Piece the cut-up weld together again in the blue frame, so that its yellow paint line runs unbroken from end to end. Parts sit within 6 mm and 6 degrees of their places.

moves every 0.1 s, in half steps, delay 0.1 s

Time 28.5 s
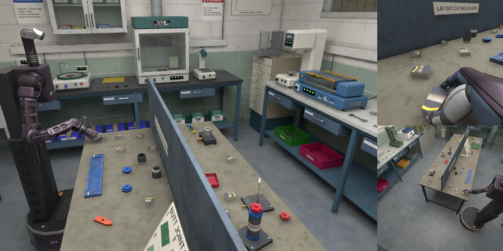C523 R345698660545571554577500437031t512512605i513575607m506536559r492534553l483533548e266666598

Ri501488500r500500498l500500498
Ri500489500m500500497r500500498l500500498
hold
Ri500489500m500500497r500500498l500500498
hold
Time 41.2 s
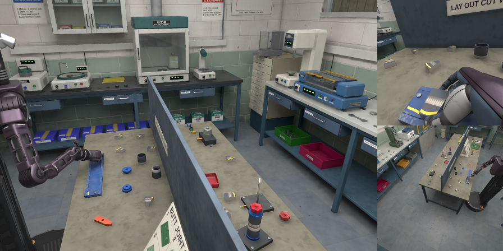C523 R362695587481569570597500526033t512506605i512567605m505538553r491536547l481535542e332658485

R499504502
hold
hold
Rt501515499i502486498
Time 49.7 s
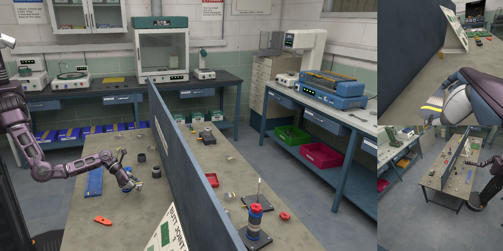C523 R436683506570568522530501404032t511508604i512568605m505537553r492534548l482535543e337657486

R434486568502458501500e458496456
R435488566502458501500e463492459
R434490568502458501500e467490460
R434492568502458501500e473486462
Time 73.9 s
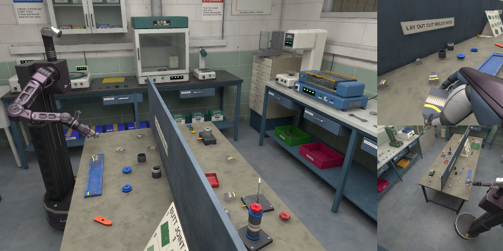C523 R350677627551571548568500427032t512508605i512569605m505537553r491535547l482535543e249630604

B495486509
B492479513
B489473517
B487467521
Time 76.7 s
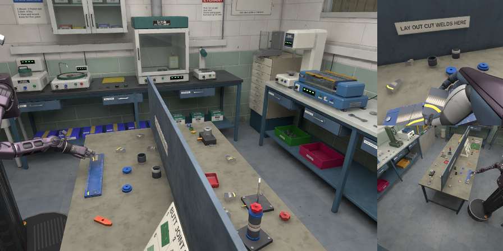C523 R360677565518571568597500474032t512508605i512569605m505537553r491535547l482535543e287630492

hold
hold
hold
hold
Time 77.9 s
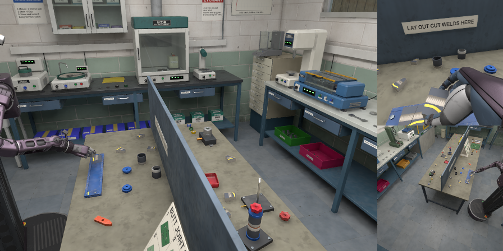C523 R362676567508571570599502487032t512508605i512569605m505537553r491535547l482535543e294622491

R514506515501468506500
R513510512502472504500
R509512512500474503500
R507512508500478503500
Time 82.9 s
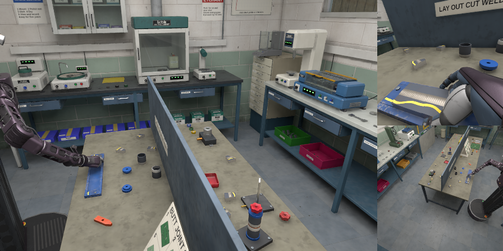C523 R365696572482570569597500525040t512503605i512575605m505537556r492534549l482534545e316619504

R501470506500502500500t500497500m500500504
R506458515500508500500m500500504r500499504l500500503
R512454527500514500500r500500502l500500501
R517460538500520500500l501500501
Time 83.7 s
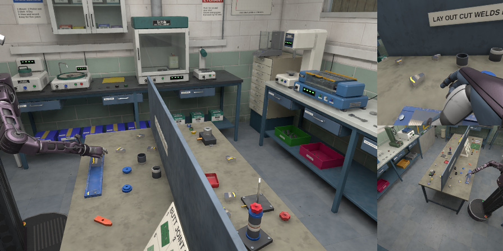C523 R371684582495570571600500506046t512500605i512579605m505537562r492534555l482533550e307633505

R540494560500540500500e479596577
R540500563498538499500
R539508565498538499500
R537516563501536498500
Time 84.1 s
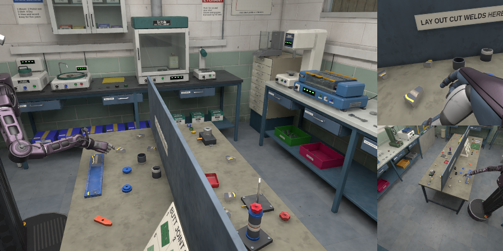C523 R380683594514570570598500479046t512500605i513579605m505537562r492534555l482533550e304651522

R534524558501534498500
R527532548498526499500
R516534532498518499500
R507530518
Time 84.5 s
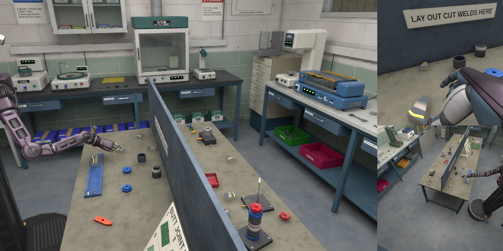C523 R387689604529570565591500459046t512500605i513579605m505537562r492534555l482533550e302660541

hold
R499504502
hold
hold
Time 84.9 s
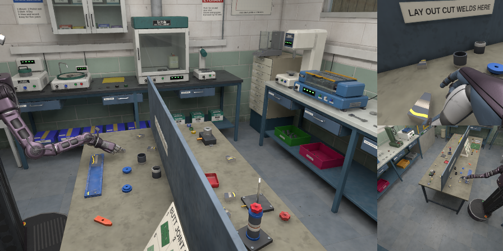C523 R388692605531570565590500457046t512500605i513579605m505537562r492534555l482533550e301660543

R502508514500502500500
R507516523
R510522530
R511520528501500498500t500501500i500499500
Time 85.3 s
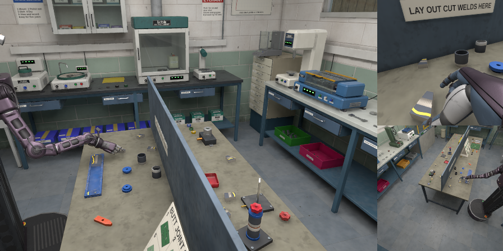C523 R389694608531570565590500457046t512500605i513579605m505537562r492534555l482533550e302661548

R507518523t500506501i500494501
R507512518t500503500i500498500
Rt500506500i500493500m500500499
Rt501512500i501487500m500500497r500500498l500500498
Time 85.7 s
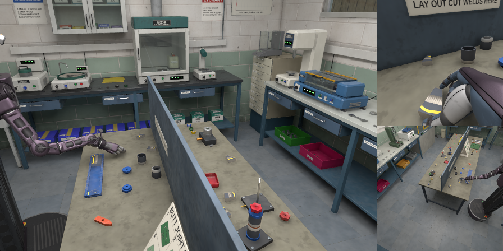C523 R391698612531569565590500457040t513503605i513575606m505537562r492534555l482533550e303661552

Rt500501500i500498500m500499500r500500501l501500500
Rt500506500i500494500m500499499r500500499l500500499
Rt500513499i500487499m500500498r500500498l500500498
Rt501519498i501482498m500500497l500500498
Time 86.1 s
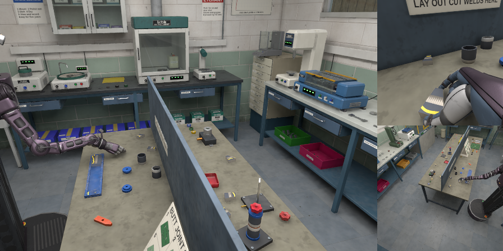C523 R391698613531569565590500457033t512508605i513570606m505536560r492534554l482533549e303661552

Rt501517498m500500497l501500498
Rt502520497i502480496m500500497r500500498l501501498
Rr500500498
Rt501519497m500500497r500500498l500500498
Rr500500498l500500498
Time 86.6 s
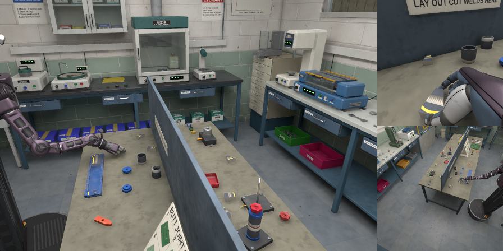C523 R391698612531569565590500457032t513508605i513569605m505537555r492534551l482534545e303661552

hold
R499496502t501520497m500501498r500501498l500501498
R499486502
R497472500e508494483
R495454494500496500500
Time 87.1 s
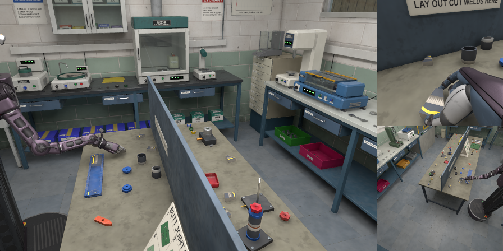C523 R391695613531569565590500457032t512508604i513569605m505537553r492534548l482534543e303660551

R490440480502492501500t503520497r500501499l500501499
R481434453502482501500
R469438429500472503500
R459452411502464504500
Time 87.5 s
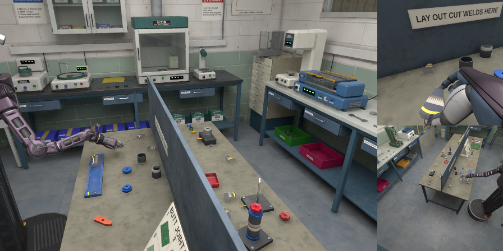C523 R388684604523569568594501467032t512508604i513569605m505538553r492535547l482535542e306656535

R456466406502460504500i501481497r499501499
R456480406502458504500
R458488410502460504500
R471494433500472503500
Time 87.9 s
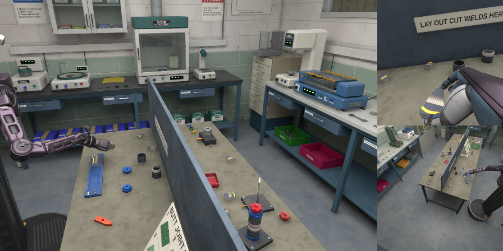C523 R378679586501569573600504494032t512508604i512569605m505538553r491536547l482535542e307637508

R483498457500484503500
R488502473500488503500
R488502476499488502500
R488502476500490500500
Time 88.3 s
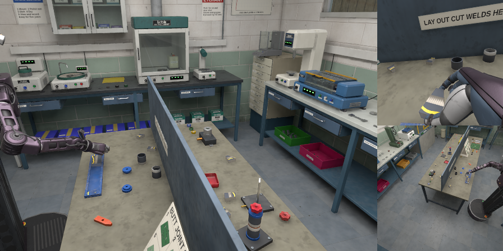C523 R375680579493569572600506504032t513508604i512569605m505538553r491536547l482535542e310625502

R484502478502488501500
R484500481500488503500
R491504473497492500500
R487510470499490502500t501520497i503481497e486500489
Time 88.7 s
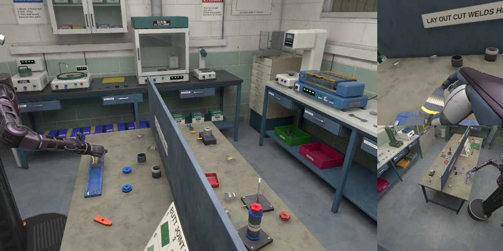C523 R373680573487569572599506511032t513508604i512569605m505538553r491536547l482535542e314615500

R484514468500488503500e471524488
R482512471502484501500e467532490
R483512472502486501500e468534493
R485518474500486500500e471536498
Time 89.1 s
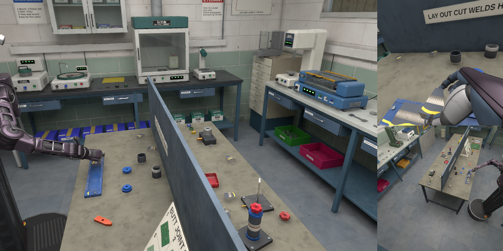C523 R370684567480568570598508520032t511508604i513569605m505538553r491536547l482535542e308620498

R487532475500488500500e476542505
R489538482500492500500
R493532492
R497522500
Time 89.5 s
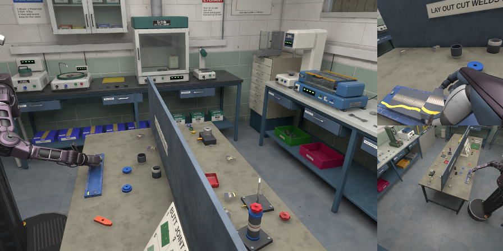C523 R368690562476568569596508526032t511508604i513569605m505538553r491536547l482535542e304628499

R500512503
R499506502
hold
hold
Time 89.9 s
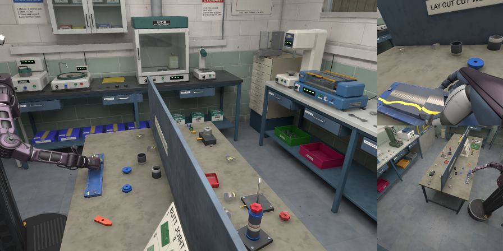C523 R368692562476568569596508526032t511508604i513569605m505538553r491536547l482535542e304630500

R499498502t503520498i501481497
hold
hold
R499502504499502502500
R498504506499504504500
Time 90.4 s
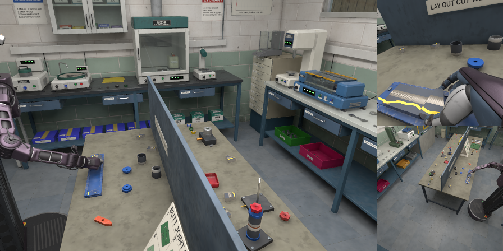C523 R368693563476568569596508526032t512508605i512569605m505538553r491536547l482535542e304630500

R498506506499504504500
R499506504
R502504504
R502502504500500497500
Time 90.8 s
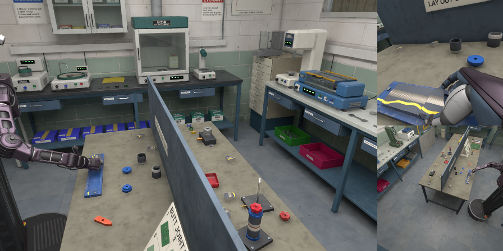C523 R368694563476568569597510524032t512508605i512569605m505538553r491536547l482535542e304630501

R499500504500500493500
R495502504501500488500
R495502504503500490500
R496504502503500492500
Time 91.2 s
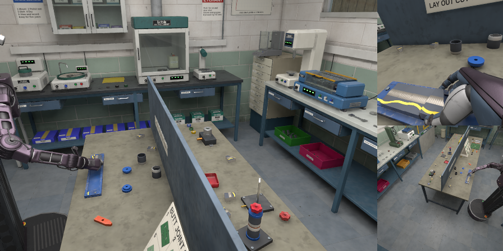C523 R368695564479569570597505524032t512508605i512569605m505538553r491536547l482535542e302633501

R496504502
R498504503
hold
hold
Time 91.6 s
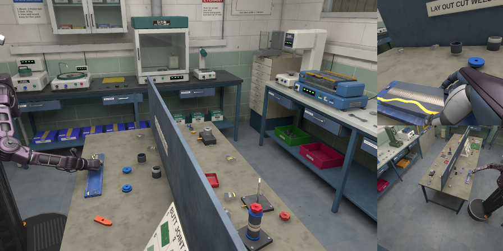C523 R368696564481568571597502524032t512508605i513569605m505538553r491536547l482535542e301634502

Rt503516498i501485498
Rt501506500i500494500
Rt500499500i500501500
Rt500497500i500503500
Rt500496500i500505500
R499500502
Rt500499500i500503500m500500501r500499501l500499501
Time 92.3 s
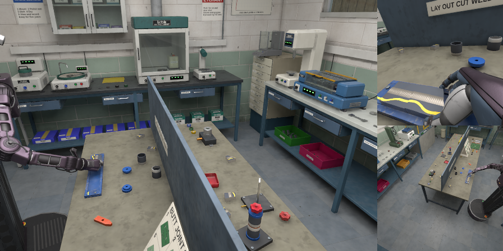C523 R368696564481568571597502524040t512503605i513574605m505538553r491536547l482535542e301634502

Rm500500502
Rt500496500i500506500m500499503r500499503l500499503
R499488502t501496500i500505500m500500505
R499474502m500499506r500499506l501498503
R497456498498504499500m500500505l501499504
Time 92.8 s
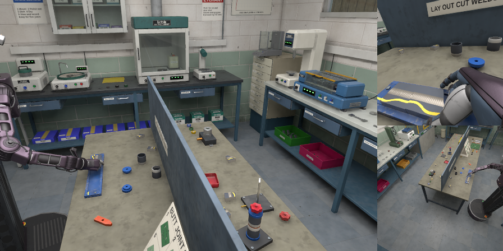C523 R367694564481568571597502524045t512500605i513579605m505537558r491534550l482534545e301633500

R494444491498510499500m500500504
R486440479500520500500l500500503
R477442467501530498500r500500502
R472454464501536498500
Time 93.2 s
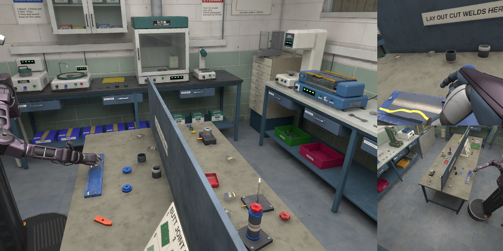C523 R365683560491569572599502511046t513499605i513579605m505537562r491534554l482533549e301618492

R471464463498536499500
R472476464498536499500e480446477
R472484464498536499500
R472490461501538498500e454492481
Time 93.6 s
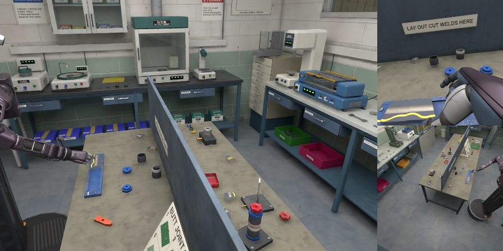C523 R361677552510569571599501485046t513499605i513579605m505537562r491534555l482533550e297605487

R472494461498538499500e437514480
R472498464498534499500e435522483
R476502469498530499500e447522490
R484504478500524500500e464518495
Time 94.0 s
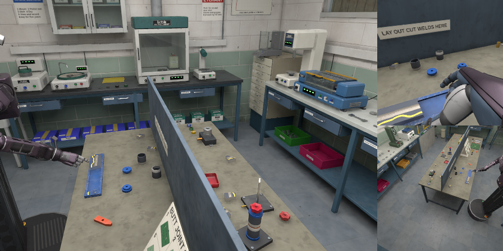C523 R356676544528569566592500462046t513499605i513579605m505537562r491534555l482533550e286608484

R490506487500516500500
R495506494500508500500
hold
hold
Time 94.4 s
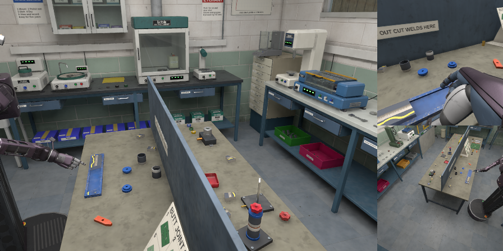C523 R355677542533569564589500455046t513499605i513579605m505537562r491534555l482533550e282610483

hold
hold
hold
R502500504
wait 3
B501501500
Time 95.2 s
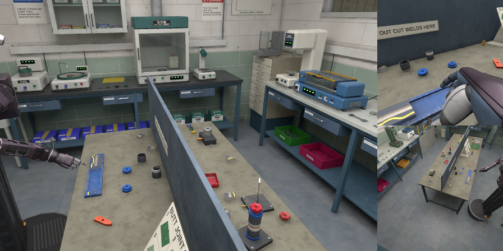C523 R355677542533569564589500455046t513499605i513579605m505537562r491534555l482533550e283610483

B504506500
R500500503 B509512500
B514519500
B518526500
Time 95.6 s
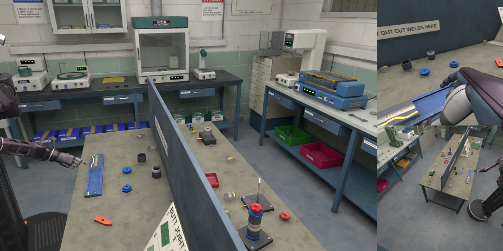C523 R356677547533569564589500455046t513499605i513579605m505537562r491534555l482533550e284610489

B523532499
B527538499
B530543499
B534548500
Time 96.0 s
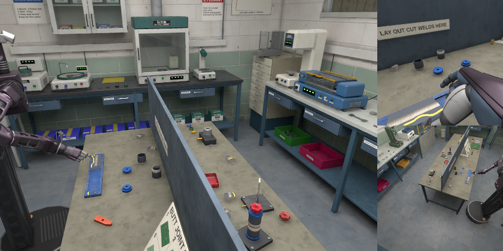C523 R357677566533569564589500455046t513499605i513579605m505537562r491534555l482533550e285610508

B537551500
B539554499
B540556499
B541558499
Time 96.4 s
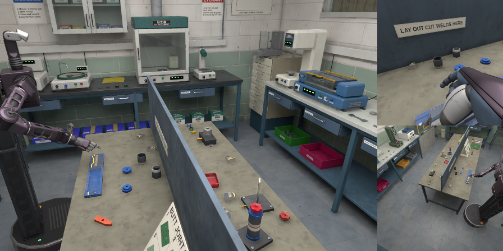C523 R360677594533569564589500455046t513499605i513579605m505537562r491534555l482533550e288610536

B541558499
B541558499
B541556500
B540556500
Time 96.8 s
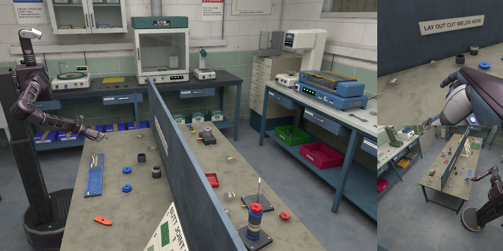C523 R363677624533569564589500454046t513499605i513579605m505537562r491534555l482533550e291610567

B537552499
B535549499
B533546499
B529540500
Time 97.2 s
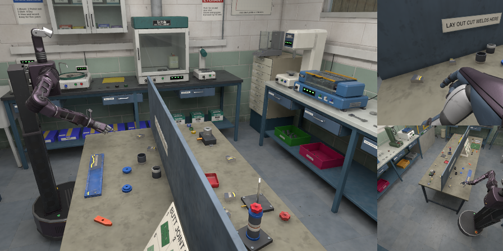C523 R366677651533569564589500454046t513499605i513579605m505537562r491534555l482533550e294610593

B524534500
B521529500
B516523499
B511516500
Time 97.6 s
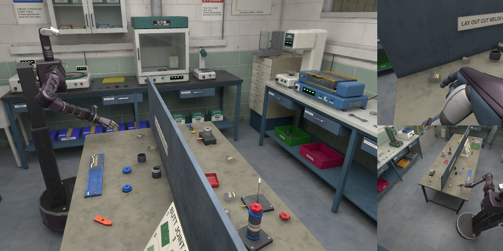C523 R368677666533569564589500454046t513499605i513579605m505537562r491534555l482533550e295610609

B506509500
B503504500
B506504498
B513510496
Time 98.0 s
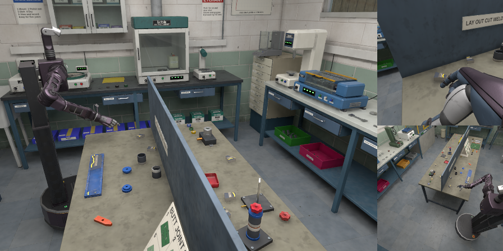C523 R369677669533569564589500454046t513499605i513579605m505537562r491534555l482533550e296610612

B521516493
B528522491
B534527488
B540532486
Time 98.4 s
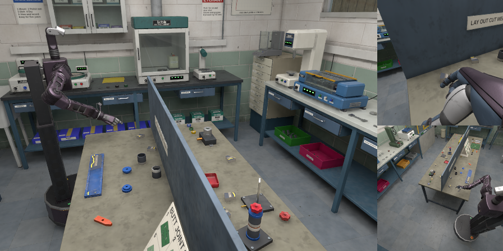C523 R373677680535569563588500452046t513499605i513579605m505537562r491534555l482533550e299610624

B545536485
B550539484
B552540483
B554542482
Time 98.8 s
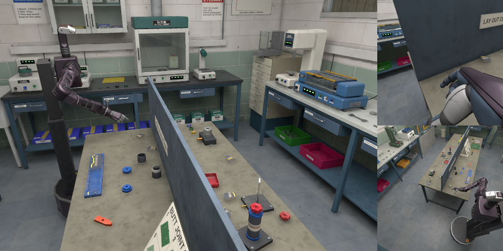C523 R382677698538569561585500447046t513499605i513579605m505537562r491534555l482533550e305610646

B555543482
B555543482
B554541482
B551539483
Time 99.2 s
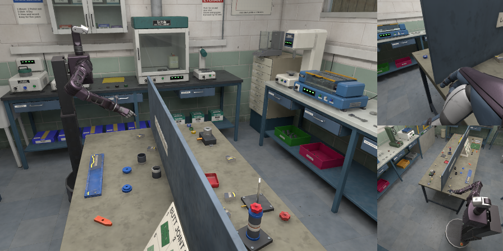C523 R393677718541569559582500443046t513499605i513579605m505537562r491534555l482533550e313610670

B547537484
B542533486
B538529488
B530524490
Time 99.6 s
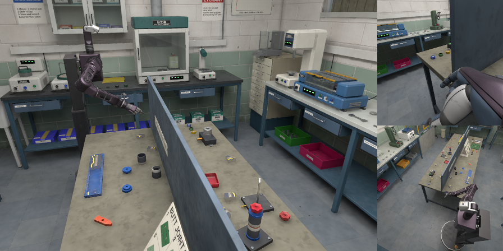C523 R403677733544569557579500439046t513499605i513579605m505537562r491534555l482533550e321610689

B523518492
B516513494
B509507497
hold
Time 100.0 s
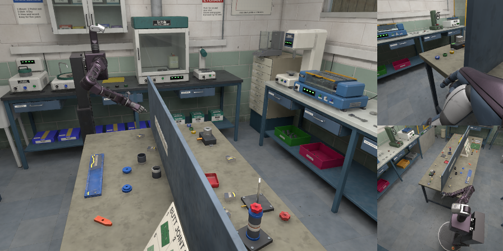C523 R407677739545569556578500438046t513499605i513579605m505537562r491534555l482533550e324610697

B503501498
B507502496
B512503493
B516504491
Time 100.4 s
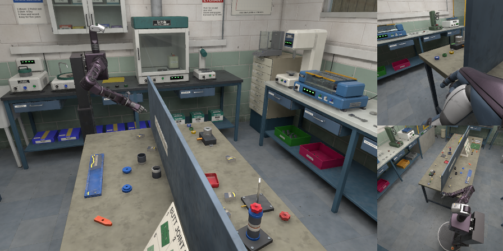C523 R407677739546569556578500437046t513499605i513579605m505537562r491534555l482533550e325610698

B520506488
B524507486
B528507484
B531508482
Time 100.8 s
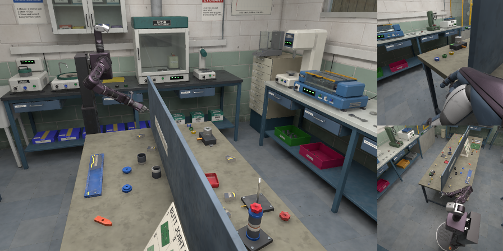C523 R414677741548569554575500434046t513499605i513579605m505537562r491534555l482533550e329610702

B535509479
B538510477
B541511476
B545511474
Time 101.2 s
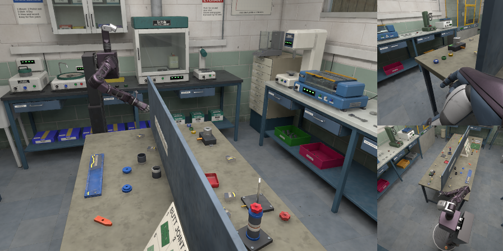C523 R423677742551569551571500429046t513499605i513579605m505537562r491534555l482533550e337610709

B548512472
B552513469
B554514468
B557514467
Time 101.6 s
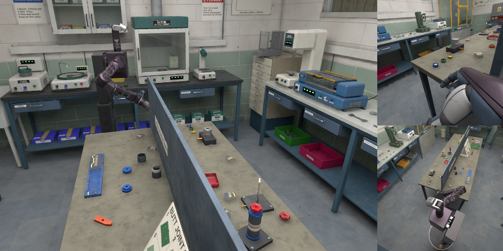C523 R436677742556569546564500423046t513499605i513579605m505537562r491534555l482533550e347610717

B559514466
B562515464
B564516462
B567516461
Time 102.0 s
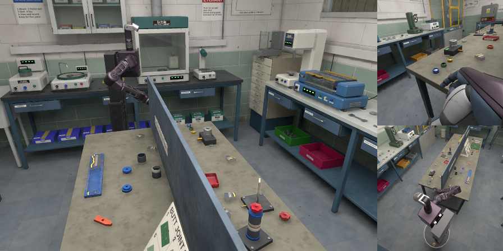C523 R452677741560569540555500417046t513499605i513579605m505537562r491534555l482533550e361610726

B568516460
B570517459
B570517458
B571517458
